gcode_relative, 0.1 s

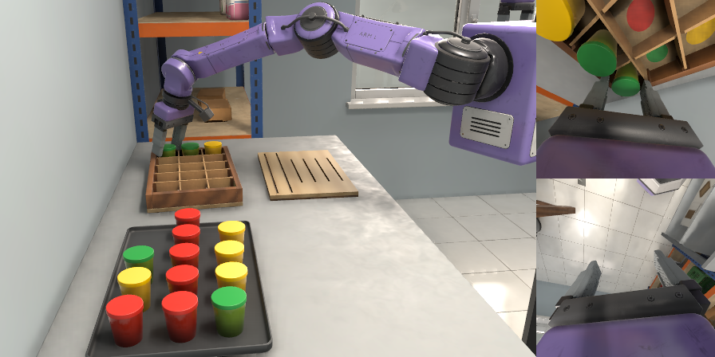R 383 -398 301, 0 0 -100, 0 100 0, 94. L 649 578 62, 31 13 -94, -39 92 0, 56. Base. Camera -525 1014 425, 79 -50 -35, -53 -85 -1

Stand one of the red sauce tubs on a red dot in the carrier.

T2 G91 G1 X-11.9 Y4.0 Z12.3 A-0.2 B0.8 C0.0 S55.7
